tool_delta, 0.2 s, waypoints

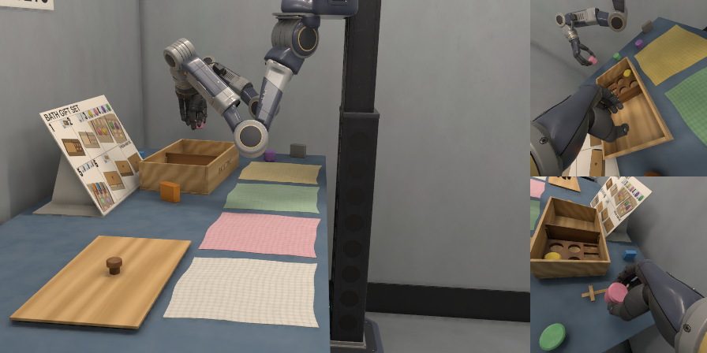R -250 336 2087, 17 96 -20, -69 -3 -72, 38, tips 15 20 124, 21 72 125, 4 74 125, -12 67 121, -27 69 110. L -202 273 1632, 0 100 0, -10 0 -100, 30, tips 15 -24 124, 21 -69 125, 4 -69 125, -12 -70 121, -27 -72 109. Base. Camera 475, 0 26 97, 100 -2 0

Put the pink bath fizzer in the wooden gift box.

R539519511499500501486t502517496i499487497m500496499r500500500l500500500 L500501500500500500500t500500500i500500500m500500500r500501500l500499500 B500500500
